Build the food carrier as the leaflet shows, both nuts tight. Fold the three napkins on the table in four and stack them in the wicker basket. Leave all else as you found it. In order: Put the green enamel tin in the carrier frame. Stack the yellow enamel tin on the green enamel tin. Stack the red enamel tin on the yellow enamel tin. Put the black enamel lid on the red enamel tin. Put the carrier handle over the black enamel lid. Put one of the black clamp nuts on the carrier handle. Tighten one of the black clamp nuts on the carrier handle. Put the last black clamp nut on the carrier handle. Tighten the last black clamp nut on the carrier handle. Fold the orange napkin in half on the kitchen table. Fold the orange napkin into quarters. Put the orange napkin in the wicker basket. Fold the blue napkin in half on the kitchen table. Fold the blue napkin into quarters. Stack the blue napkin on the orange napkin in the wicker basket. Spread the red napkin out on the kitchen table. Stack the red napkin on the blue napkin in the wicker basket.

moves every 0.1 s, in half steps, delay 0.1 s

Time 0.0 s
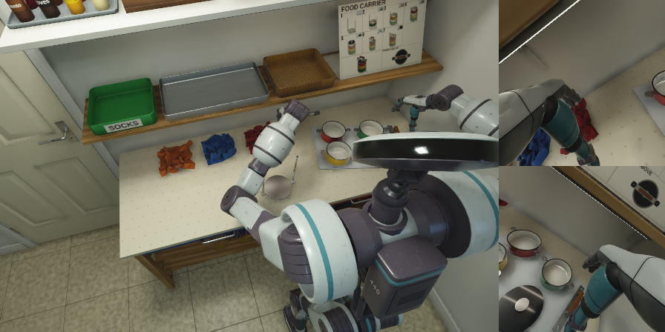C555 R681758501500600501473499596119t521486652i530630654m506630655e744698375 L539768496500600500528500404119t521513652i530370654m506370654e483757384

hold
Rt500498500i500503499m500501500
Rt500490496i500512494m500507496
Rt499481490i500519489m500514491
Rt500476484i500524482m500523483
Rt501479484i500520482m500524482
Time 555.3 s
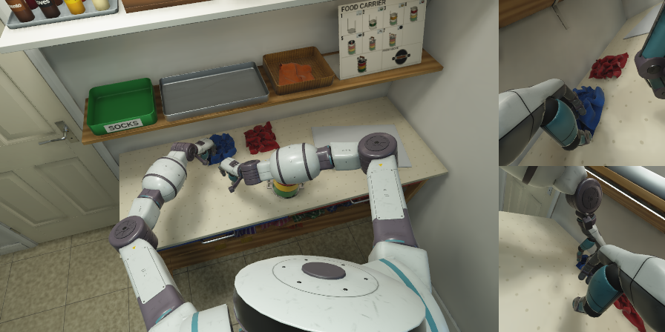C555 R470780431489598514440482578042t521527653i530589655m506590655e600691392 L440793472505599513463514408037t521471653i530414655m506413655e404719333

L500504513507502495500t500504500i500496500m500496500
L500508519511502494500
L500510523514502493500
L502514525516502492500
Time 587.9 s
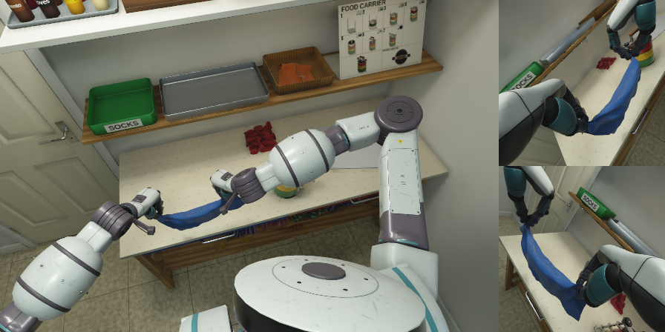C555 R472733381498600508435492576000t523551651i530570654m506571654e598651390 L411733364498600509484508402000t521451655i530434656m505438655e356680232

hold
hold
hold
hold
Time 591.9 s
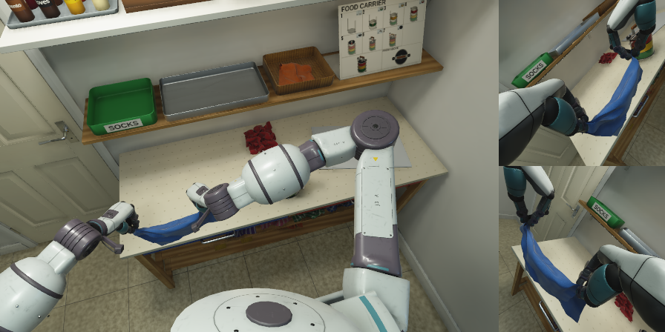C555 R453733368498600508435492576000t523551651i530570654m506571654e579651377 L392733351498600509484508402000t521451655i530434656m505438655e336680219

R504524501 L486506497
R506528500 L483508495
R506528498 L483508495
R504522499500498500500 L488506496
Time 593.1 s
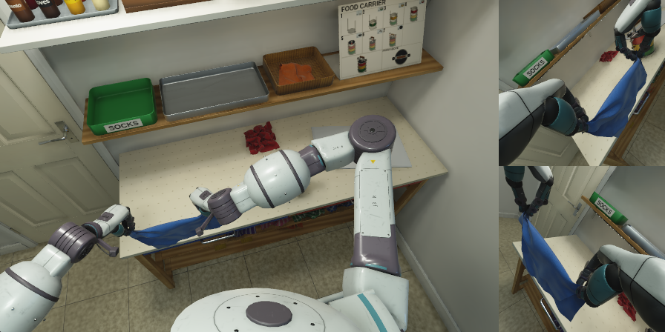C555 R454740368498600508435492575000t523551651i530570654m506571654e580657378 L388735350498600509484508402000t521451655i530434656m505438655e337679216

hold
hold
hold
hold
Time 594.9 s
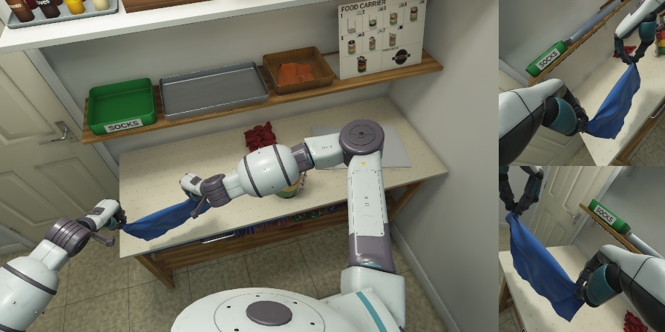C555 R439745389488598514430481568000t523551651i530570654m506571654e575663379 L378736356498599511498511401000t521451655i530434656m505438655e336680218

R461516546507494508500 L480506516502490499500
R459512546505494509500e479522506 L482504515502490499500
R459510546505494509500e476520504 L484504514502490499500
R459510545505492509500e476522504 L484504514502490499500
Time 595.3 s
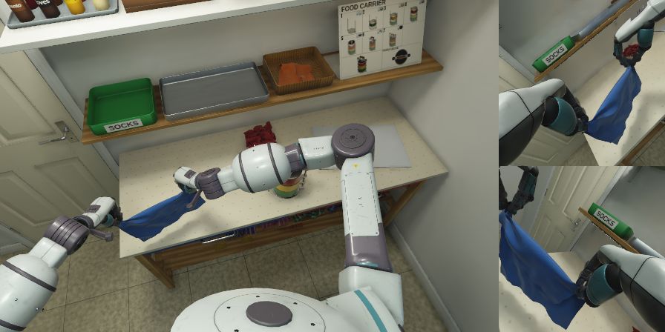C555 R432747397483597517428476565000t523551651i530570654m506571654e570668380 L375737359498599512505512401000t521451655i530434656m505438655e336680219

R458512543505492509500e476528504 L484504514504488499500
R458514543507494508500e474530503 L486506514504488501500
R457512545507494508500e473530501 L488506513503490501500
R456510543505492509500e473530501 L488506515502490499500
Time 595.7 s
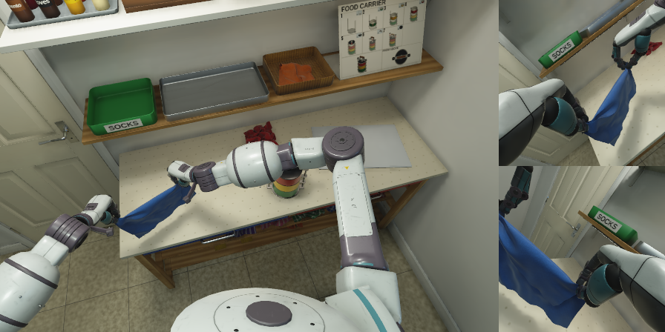C555 R422749407477595519426470560000t523551651i530570654m506571654e565672381 L371738362498599513513513402000t521451655i530434656m505438655e336681221

R455514542506492511500e473534501 L488506515500488500500
R455516542506492511500 L490510512500486500500
R453512540506492511500 L490506514501486502500
R455512540506492511500 L490510512500486500500
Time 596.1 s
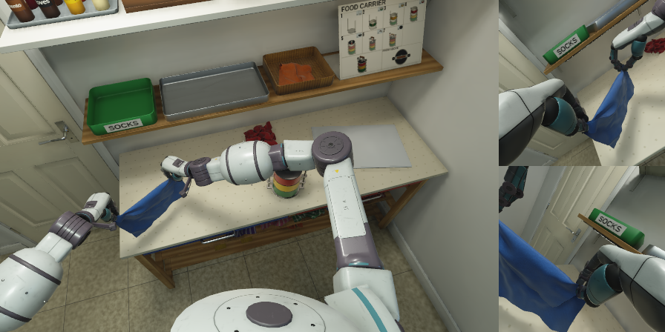C555 R412752417470593521424463554000t523551651i530570654m506571654e558678381 L368739366497599514522514404000t521451655i530434656m505438655e336682224

R452512538508492510500 L490510512500486500500
R452512538508492510500 L491510512501486502500
R449512535507492512500 L494510513501486502500
R451516535506492511500 L493512511500486500500
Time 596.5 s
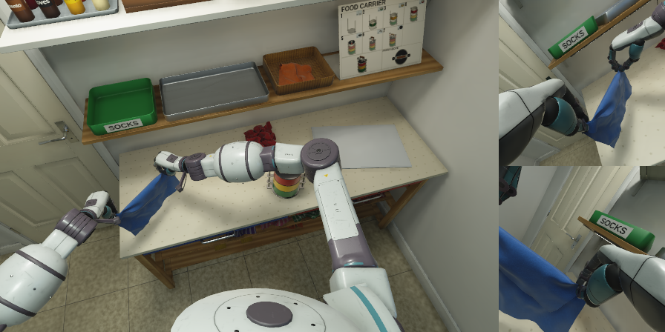C555 R401754425462590523424456547000t523551651i530570654m506571653e550685381 L366741368496599513532514406000t521451655i530434656m505438655e336684228

R451516535506492511500 L493514511500488500500
R449510535508492510500 L493512511500488500500
R451514530508492510500 L493514511501488502500
R458510526505494509500 L496510508501488502500
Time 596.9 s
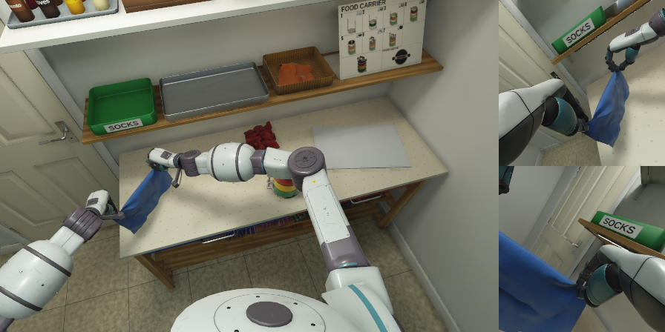C555 R390757433455586524424449541000t523551651i530570654m506571653e540693379 L365744371495599513541514410000t521451655i530434656m505438655e336686232

R471510519505496507500 L499508504500492500500
R484502510 L501504504500496500500
hold
hold
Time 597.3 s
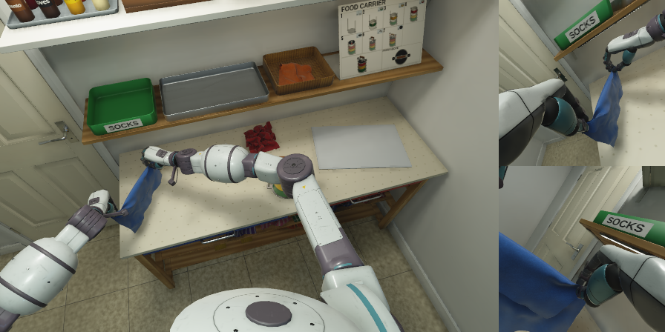C555 R383759437451583525425445537000t523551651i530570654m506571653e533698377 L364746372494599513546514412000t521451655i530434656m505438655e336687235

L499498498
hold
hold
hold
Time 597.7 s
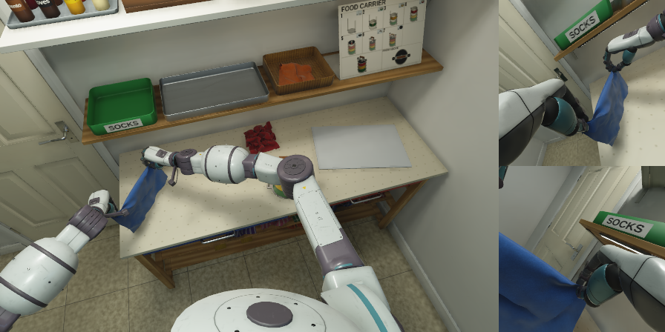C555 R383759437450583525425444537000t523551651i530570654m506571653e534699377 L364746372493599513546514413000t521451655i530434656m505438655e336687235

hold
hold
hold
hold
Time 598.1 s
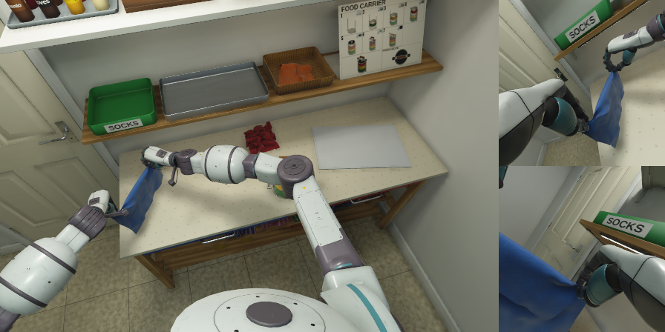C555 R383759437450583525425444537000t523551651i530570654m506571653e534699377 L364746372493599513546514413000t521451655i530434656m505438655e336687235

R501500502
hold
hold
hold
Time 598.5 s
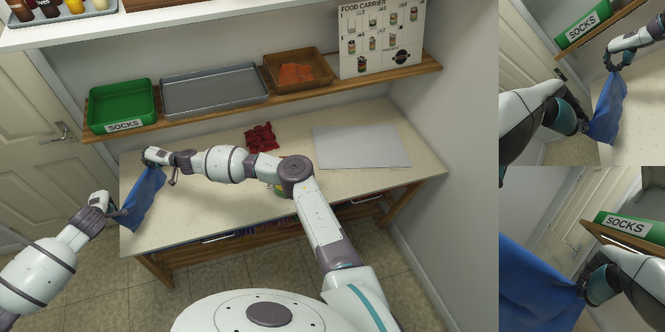C555 R383759437450583525425444537000t523551651i530570654m506571653e534699377 L364746372493599513546514413000t521451655i530434656m505438655e336687235

hold
hold
hold
hold
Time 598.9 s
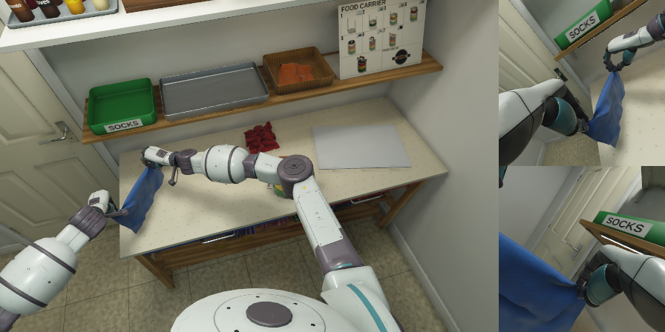C555 R383759437450583525425444537000t523551651i530570654m506571653e534699377 L364746372493599513546514413000t521451655i530434656m505438655e336687235

hold
hold
hold
hold
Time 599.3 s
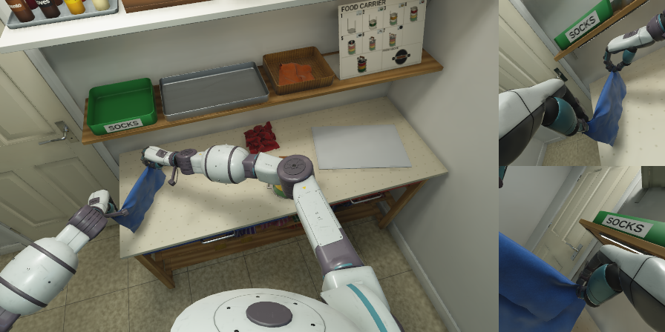C555 R383759437450583525425444537000t523551651i530570654m506571653e534699377 L364746372493599513546514413000t521451655i530434656m505438655e336687235

hold
hold
hold
hold
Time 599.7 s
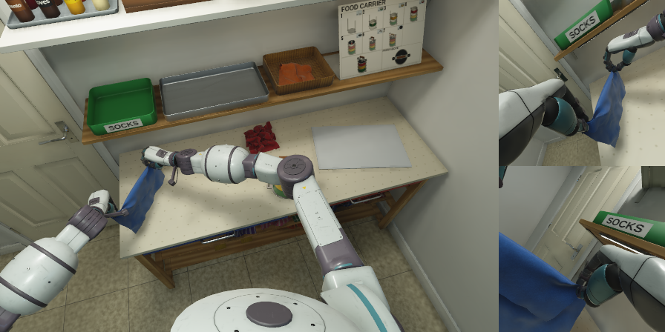C555 R383759437450583525425444537000t523551651i530570654m506571653e534699377 L364746372493599513546514413000t521451655i530434656m505438655e336687235

hold
hold
hold
hold
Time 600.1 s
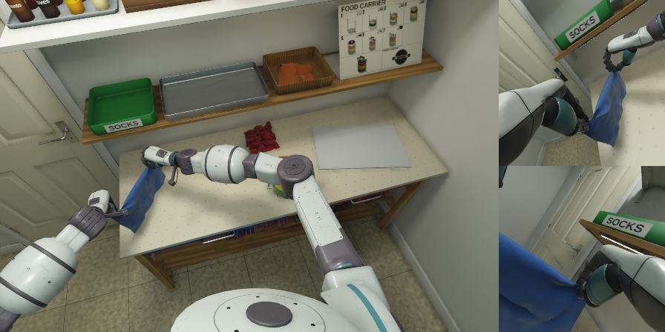C555 R383759437450583525425444537000t523551651i530570654m506571653e534699377 L364746372493599513546514413000t521451655i530434656m505438655e336687235

hold
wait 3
R503512501 L504512501
R507526502499500498500 L511524500
R511544502497500497500 L520540501
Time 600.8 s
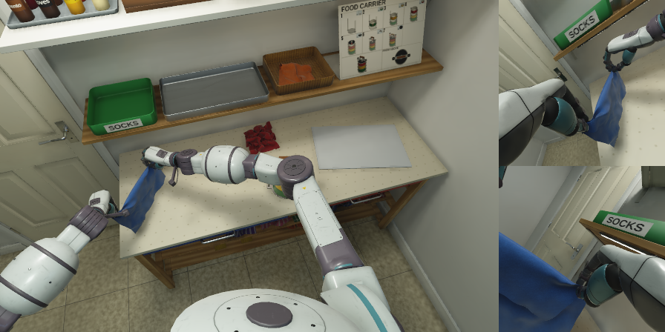C555 R384760437450583525425444537000t523551651i530570654m506571653e534700377 L365747372493599513546514412000t521451655i530434656m505438655e336687235

R513548506497500497500 L524548502
R517552507499500496500 L530556502e502516518
R519546506499500496500 L532552501e503516520
R520540508498500494500 L533548503e504518522
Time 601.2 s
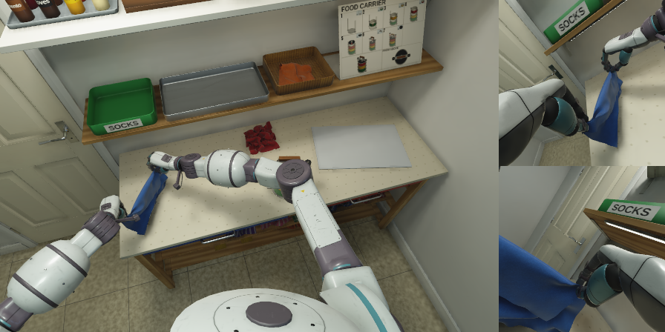C555 R387771438453585524424447537000t523551651i530570654m506571653e533704376 L370758373493599513546514412000t521451655i530434656m505438655e336691238

R520540508498502494500 L537550502e504520524
R520536510498502494500 L537548504
R522536509496502495500 L539546503
R523528511496502495500 L544542505
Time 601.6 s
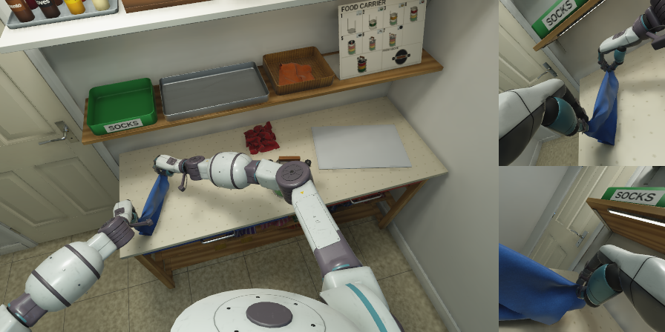C555 R391779440456587523422451539000t523551651i530570654m506571653e534705375 L378768373493599512546514413000t521451655i530434656m505438655e337695243

R527524509498502494500 L546540505
R531516510498502494500 L547538506499500498500
R533512509498502494500 L549536506497500499500
R535510509498502494500 L551532505497500499500
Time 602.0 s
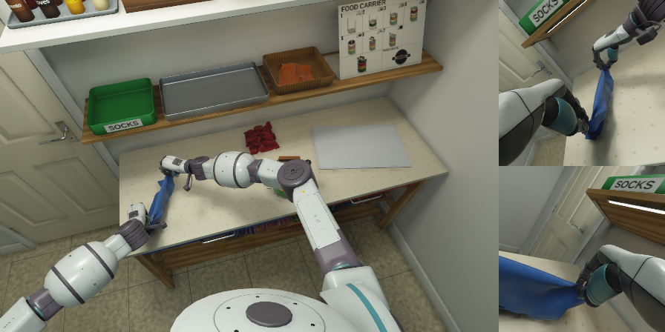C555 R398783442460589521421454541000t523551651i530570654m506571653e535704376 L387776375494599512546513412000t521451655i530434656m505438655e339701249

R537510508496502495500 L553530504497500499500e512522538
R542510510496502495500 L553528506
R545506512496504495500 L556524508497500499500
R546504509498504494500 L558524507497502499500
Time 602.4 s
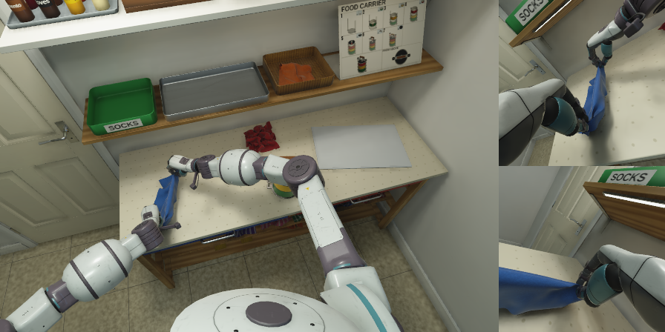C555 R406786444463591520420458543000t523551651i530570654m506571653e540701378 L398783376495599510547512412000t521451655i530434656m505438655e342707257

R548504508498504494500 L556520508497502499500
R550506510496504495500e526470508 L557520505497502499500e519522540
R554504508496504495500 L558518507498504501500e519520540
R557502509496504495500 L558514507e521520539
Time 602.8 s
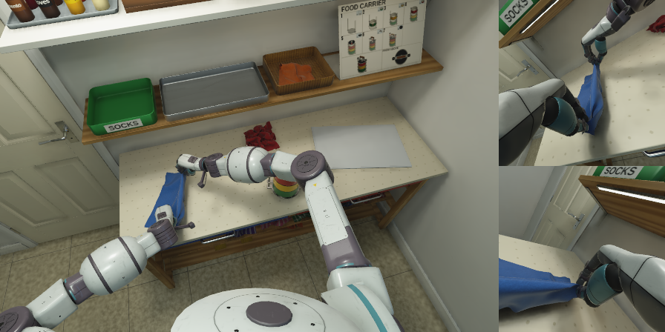C555 R416787446467592520421461547000t523551651i530570654m506571653e546697379 L411787377496600509545510411000t521451655i530434656m505438655e346712266

R558504507495504493500 L555514506499502498500
R549500506 L546510505499502498500
R533500503499502496500 L533506503
R517504500 L518502502
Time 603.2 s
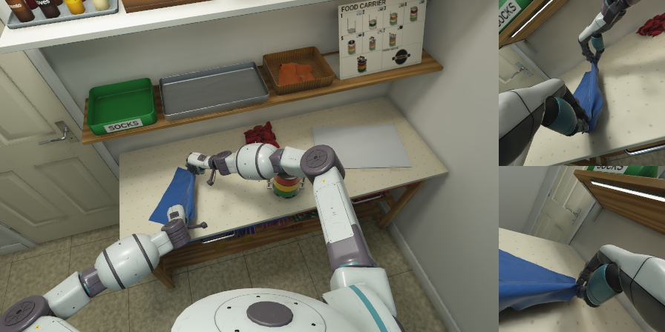C555 R427787447470594519420465549000t523551651i530570654m506571653e553691380 L420790379496600508544509411000t521451655i530434656m505438655e350717273

L504500501500502500500
hold
hold
hold
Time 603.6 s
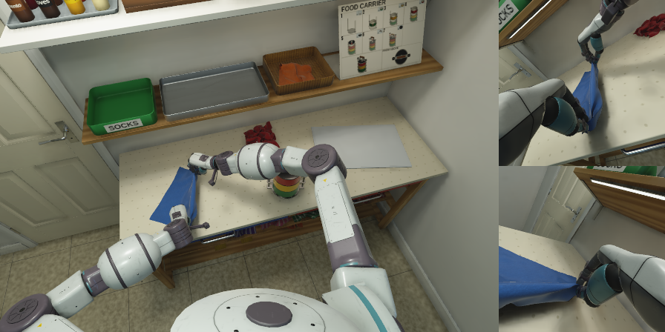C555 R429788447471594519420466550000t523551651i530570654m506571653e555691380 L423790379496600508543509410000t521451655i530434656m505438655e351718274

R501498502
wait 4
R500500500
L500500500
R494504500 L496504501
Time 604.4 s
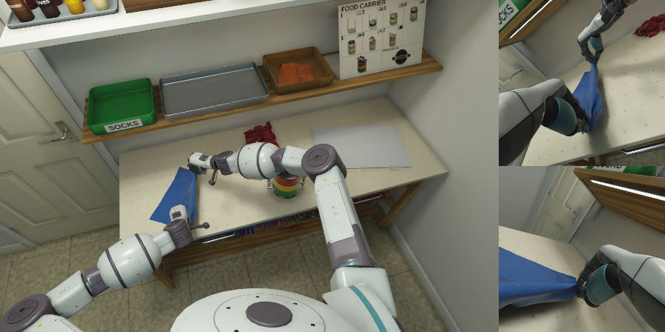C555 R429787447471594519420466550000t523551651i530570654m506571653e555690380 L423790379496600508543509410000t521451655i530434656m505438655e351718274

R486508503499500498500 L494510502
R478512504497500497500 L491516503
R474514505496500495500 L489520504
R472520504 L488522502
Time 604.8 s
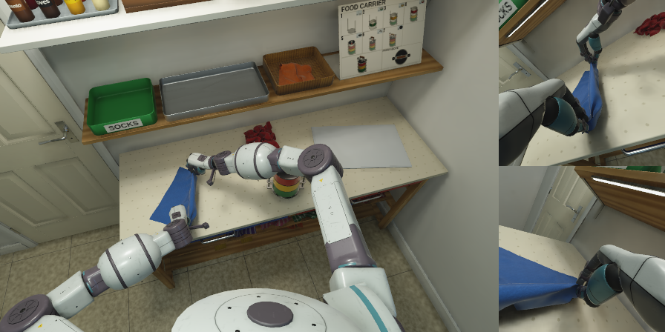C555 R426789447472594518420467550000t523551651i530570654m506571653e550690380 L422792380496600508543509410000t521451655i530434656m505438655e351718274

R474524503 L490522502
R479526506 L490522502e499502498
R479524507 L492522501
R479524507 L490524502
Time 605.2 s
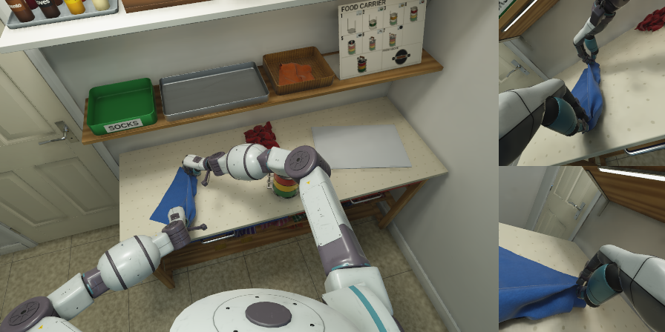C555 R421793448474595516419469550000t523551651i530570654m506571653e541691379 L419796380496600508543509410000t521451655i530434656m505438655e351719273

R478526504 L492524501
R481528505502502499500 L492524501
R484530504 L492522501
R489524504 L494518502
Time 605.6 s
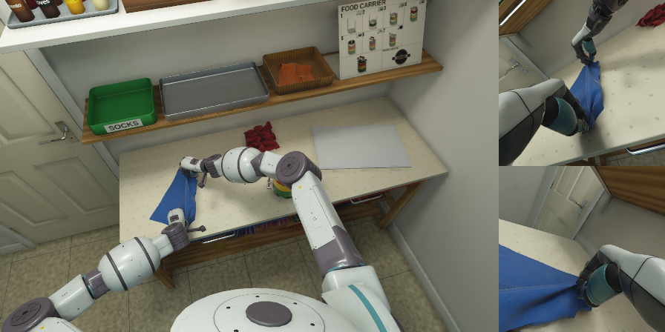C555 R416799449474595517419469550000t523551651i530570654m506571653e534696377 L417801381496600508543509410000t521451655i530434656m505438655e351721272

R492516503 L498512501
R494510502 L500508500
L499504498
hold
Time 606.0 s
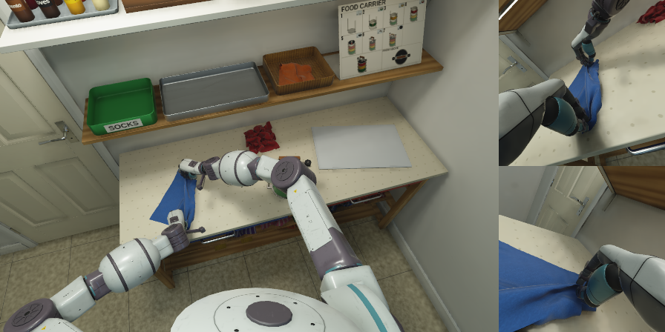C555 R414803450474595517420469551000t523551651i530570654m506571653e531700376 L416804381496600508543509410000t521451655i530434656m505438655e352722272

hold
hold
Rt501516494i500488496m501496498 Lt503473489i499517493m501506496
Rt500501499i500500499m500504500 Lt502491495i500502497m500494498
R500500500t499484502i500512501m500513501 Lt500513499i500486500m500482500
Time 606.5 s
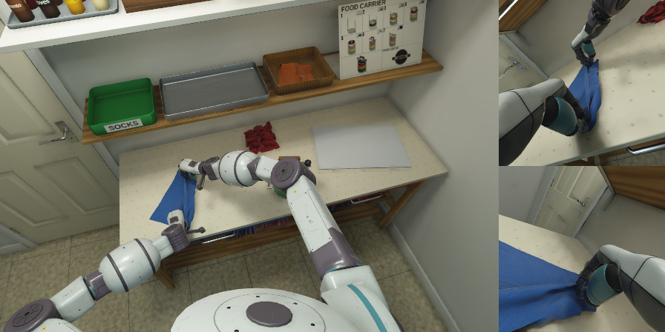C555 R414803450474595517420469551000t523551651i530570654m506571654e531700376 L416804381496600508543509410000t521450654i530434656m506437655e351722272

Rt498478502i500517501m500515501 Lt501517500i500482500m500475502
Rt498478502i500517501m500513501 Lt500525500i500482499m500480500
Rt499488500i500508500m500506500 Lt500514500m500490499
Rt500496500 Lm500498499
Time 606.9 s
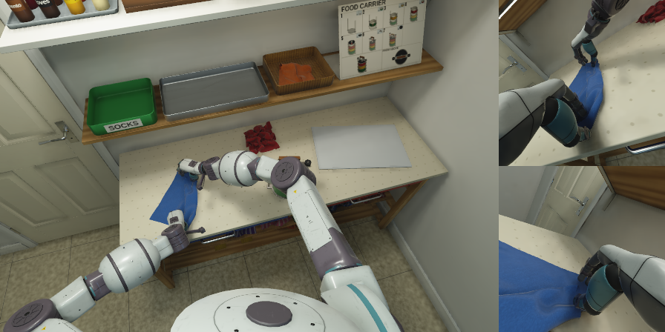C555 R414803450474595517420469551032t521533653i530585655m506586655e531700376 L416805381496600508543509410028t522465654i530418655m506415656e351722272

Lt500501500i500499500
Lt500499500i500500501
hold
R500498500 L500498500
R500494500 L500494500
R501486502 L500486500
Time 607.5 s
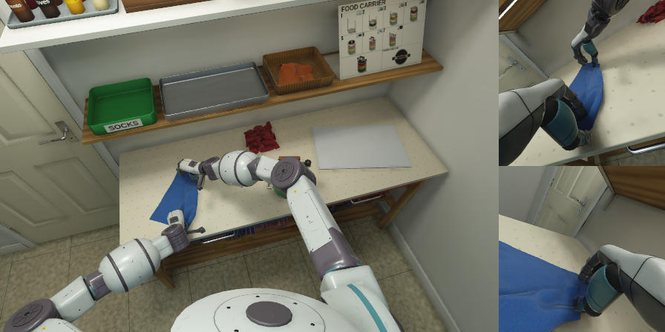C555 R414803450474595517420469551038t521529653i530587654m506587654e531700376 L416804381496600508543509410037t522471653i530413655m506413654e351722272

R503478501 L500478500e495486504
R502480499 L500480500
hold
L500498500
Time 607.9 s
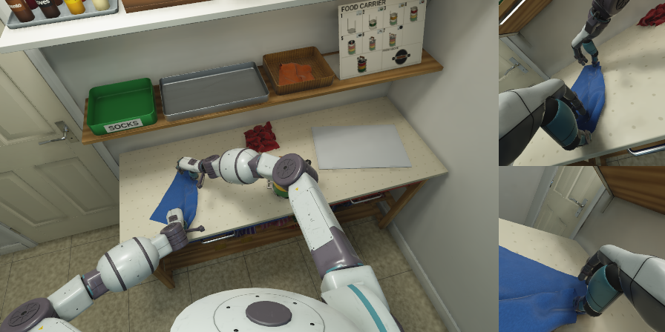C555 R415799450474595517420469551038t521529653i530587654m506587654e532697377 L416801381496600508543509410037t522471653i530413655m506413655e351720272

R498498501
hold
hold
R508490493497504499500t500498500i500502500m500502500 L493488498500504500500t500502500i500498500m500499500
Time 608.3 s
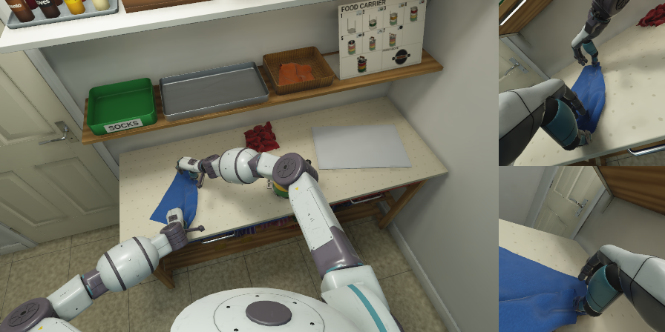C555 R414799450474595517420469551038t521529653i530587654m506587654e532696377 L416800381496600508543509410037t522471653i530413655m506413655e351720272

R517478483497510497500t500495500i500505500m500505500 L485476499500510500500t500505500i500495500m500495500
R527462469497516497500t500493500i500507500m500507500 L472460499500516500500t500507500i500493500m500493500
R533460456496520495500m500505500e560462513 L466456495500520500500t500506500
R533462450496522495500 L458458496500524500500
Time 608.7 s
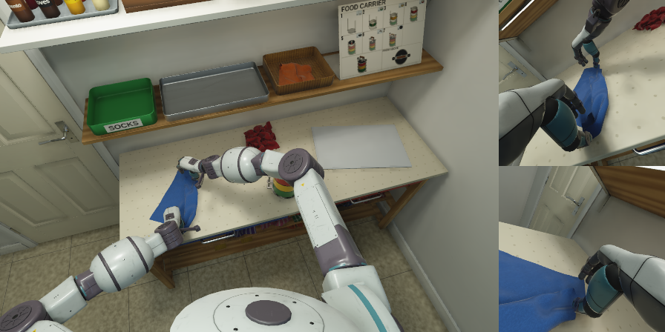C555 R418795446477596517423471557047t521525653i530591654m506592654e539692379 L413796381497600508537509408045t521475653i530409655m505409655e348716269

R527472446496522495500 L457468498499528498500
R523488441494520494500 L455482499497530499500
R520490444494518496500e524484502 L456482501499530498500
R519488446494518496500e520484501 L456484503499530498500
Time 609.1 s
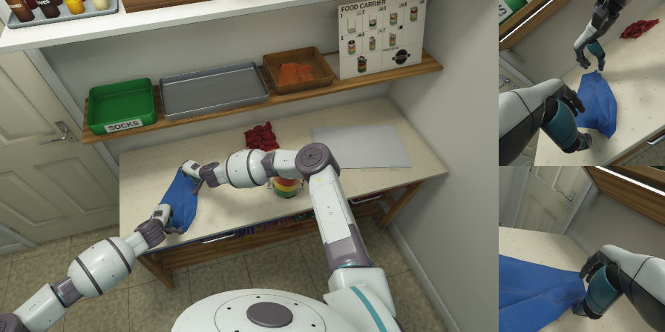C555 R425789435482597518432475569052t521522653i530594654m506594654e550688381 L405789380498600509518509402051t521478653i530406655m506406655e343707260

R520490442494518496500e515490501 L456486503499530498500
R519494440496518495500e513492502 L458490500499530498500
R518492443497518497500e509492501 L456486503500530500500
R517494441494518496500e504494501 L455490504500530500500
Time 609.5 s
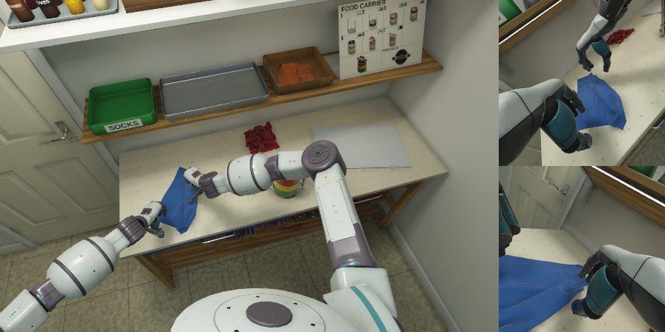C555 R429786423487598517442478578052t521522653i530594654m506594654e554686381 L396785380500600509496509400052t521478653i530406655m506406655e340700254

R518494438494518496500e503496501 L455492505499530498500
R517498436496518495500e500498500 L455494504499530498500
R517500436496518495500e496500499 L455496505499530498500
R516496437496518495500e494498500 L454494508499530498500
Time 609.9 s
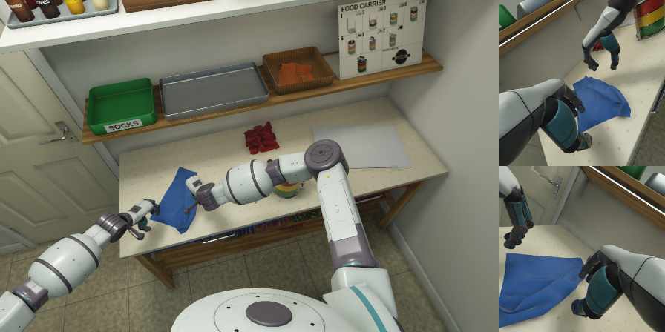C555 R433785410490598515452482586052t521522653i530594654m506594654e556686381 L386784381502600508474509404052t521478653i530406655m506406655e338693252

R516500437494516496500e491502499 L458498507499530498500
R513502448497514497500e489504500 L466500506500524500500
R508500463497510497500e489502500 L475498507500518500500
R505502479497506497500e492502501 L486502503
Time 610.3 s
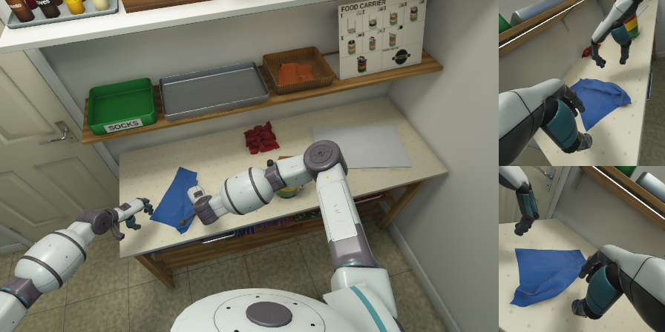C555 R437785399494599514461485591052t521522653i530594654m506594654e555686381 L378783382504600508457509410052t521478653i530406655m506406655e338692253

Re494500500
R500500500
hold
hold
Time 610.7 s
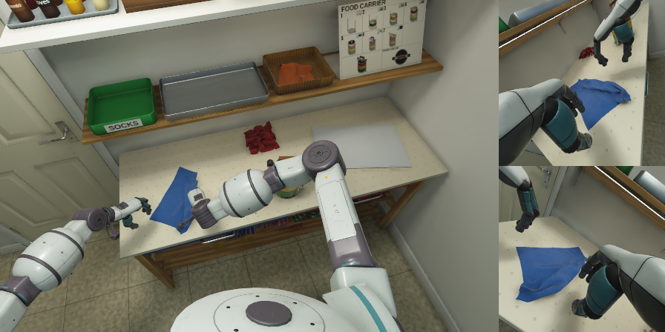C555 R438784395495599513465486593052t521522653i530594654m506594654e554687381 L376782383504600508452509413052t521478653i530406655m506406655e338692253

hold
R490502495503502501500 L504506511500504500500
R479504488507506502500 L506512523498506501500
R468510482510510503500 L509522537498510501500e513512548
R460512478513514502500 L511528547498512501500
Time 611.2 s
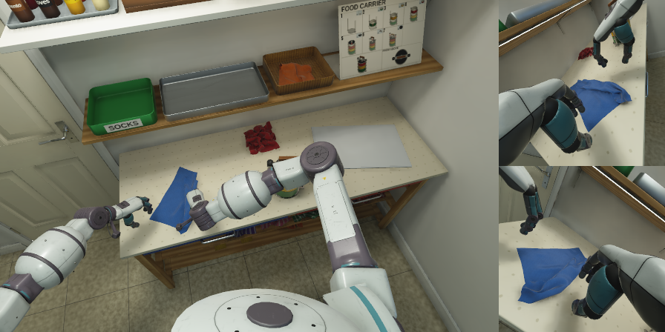C555 R436785394495599515467484593052t521522653i530594654m506594654e551688381 L377784385504600507450509414052t521478653i530406655m506406655e339694256

R454518474516518503500e421532488 L512532551499514503500
R451524475516518503500e416538486 L514538544497514503500
R451526475516518503500e419544480 L512534540499514503500
R452526479516516503500e421544475 L513534536499514503500
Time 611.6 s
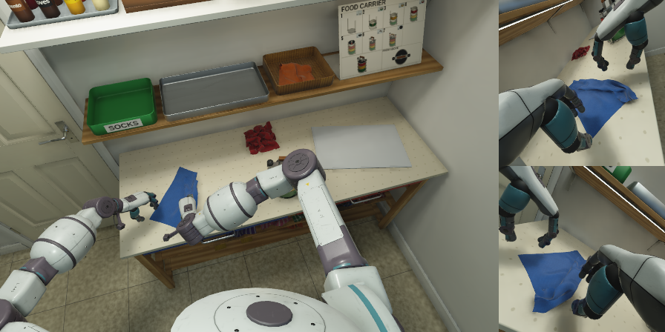C555 R427789389495597525478475594052t521522653i530594654m506594654e537695378 L379791395504600505441507419052t521478653i530406655m506406655e343699269

R455532482511512502500e431542474 L515536529499510503500
R459536485507506502500e444536475 L514536522
R467532491 L510528516
R476524494 L507520508500500500500
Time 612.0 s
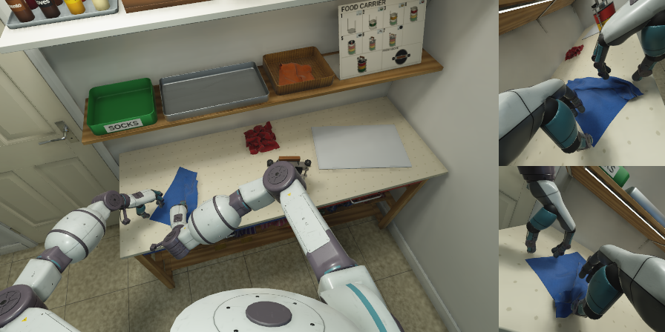C555 R417795386496594533487467594052t521522653i530594654m506594654e523704373 L382798401503600504436505424052t521478653i530406655m506406655e348704278

R490514495 L503510503
hold
R500500500
hold
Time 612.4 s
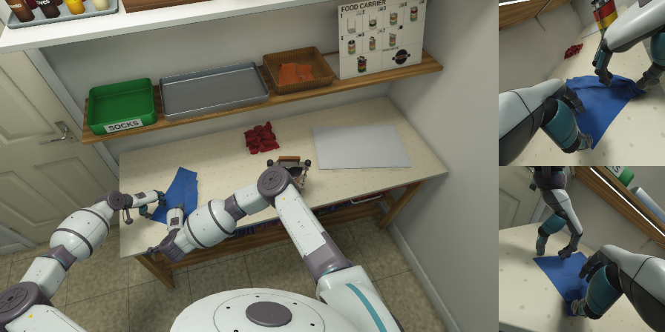C555 R414798385496594534487466593052t521522653i530594654m506594654e520707371 L383801402503600504436505424052t521478653i530406655m506406655e349706280

hold
hold
R503508501 L503508501
R503514503 L505516502
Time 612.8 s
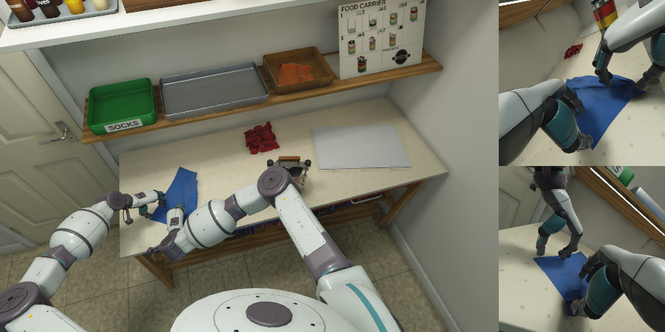C555 R414798385496594533487466593052t521522653i530594654m506594654e520707371 L383801402503600504436505424052t521478653i530406655m506406655e349706280

R503518503 L503522503
R501516502 L501518502
R500514500 L500514500
R500512500e495502498 L500512500
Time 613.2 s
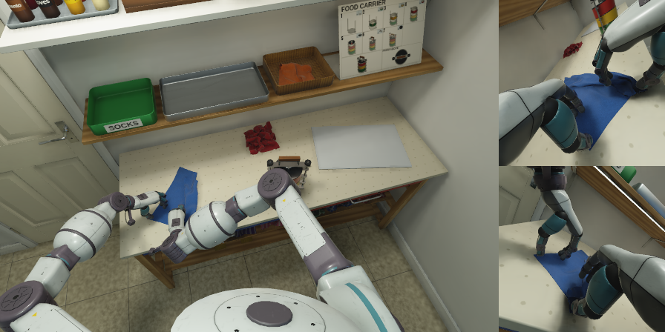C555 R415802385496594533487466593052t521522653i530594654m506594654e520709371 L383804403503600503436505424052t521478653i530406655m506406655e350708281

R500508500 L500508500
R500508500 L500508500
hold
hold
